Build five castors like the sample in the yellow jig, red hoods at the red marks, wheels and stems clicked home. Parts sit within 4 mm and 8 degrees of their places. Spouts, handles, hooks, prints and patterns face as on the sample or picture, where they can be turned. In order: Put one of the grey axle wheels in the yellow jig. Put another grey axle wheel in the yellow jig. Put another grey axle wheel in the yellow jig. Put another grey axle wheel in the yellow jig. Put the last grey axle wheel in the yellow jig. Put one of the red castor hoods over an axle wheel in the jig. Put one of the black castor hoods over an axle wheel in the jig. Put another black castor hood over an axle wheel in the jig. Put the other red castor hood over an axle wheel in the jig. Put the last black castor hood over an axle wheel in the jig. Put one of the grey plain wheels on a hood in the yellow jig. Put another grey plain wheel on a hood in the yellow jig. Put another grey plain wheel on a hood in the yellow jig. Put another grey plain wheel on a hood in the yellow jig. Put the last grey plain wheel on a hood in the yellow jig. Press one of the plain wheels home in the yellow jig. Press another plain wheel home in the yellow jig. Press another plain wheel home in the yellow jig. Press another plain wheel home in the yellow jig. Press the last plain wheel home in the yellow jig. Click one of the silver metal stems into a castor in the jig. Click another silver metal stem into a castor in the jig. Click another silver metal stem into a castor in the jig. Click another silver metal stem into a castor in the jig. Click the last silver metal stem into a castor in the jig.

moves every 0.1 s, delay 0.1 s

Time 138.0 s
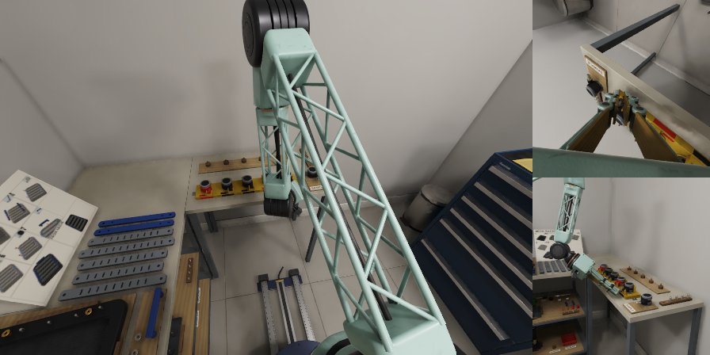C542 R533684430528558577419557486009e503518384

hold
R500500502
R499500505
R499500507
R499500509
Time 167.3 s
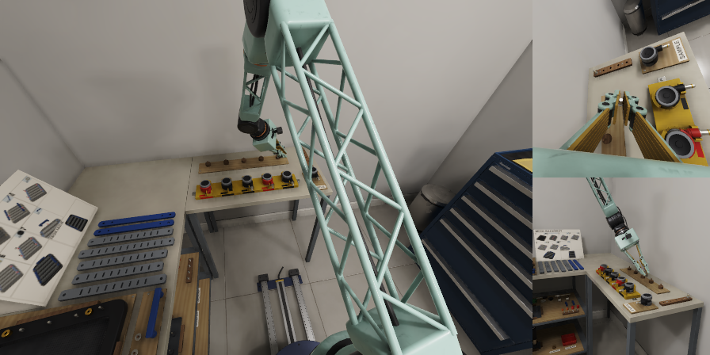C542 R516664472544579543490552415009e503501371

R465501462511510512500
R466501463510509512500
R465501463510509512500
R465501464510509511500
R466501464511509511500
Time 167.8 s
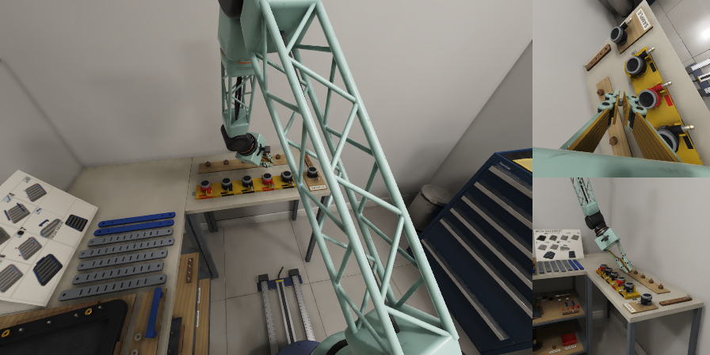C542 R500664454536577552468563430009e495495362

R466501464511509511500
R465502463511509511500
R465501462511509511500
R465501462511509511500
R464500462511509512500
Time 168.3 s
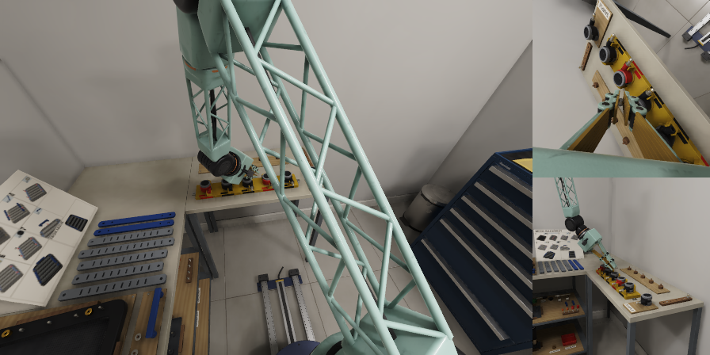C542 R482664435531571563445568451009e480492351

R464501463511509512500
R464501462512510511500
R465505464512509510500
R466510466511509510500
R474524476509507509500
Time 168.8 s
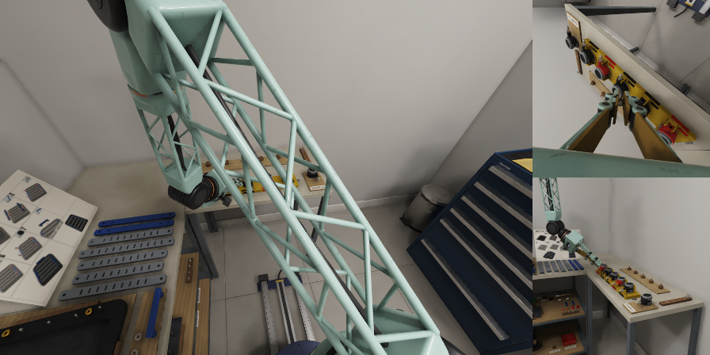C542 R464665416528562573425562476009e460496338

R483538487507505506500
R491543501504502503500
R495538510
R498524514499500501500
R498511515
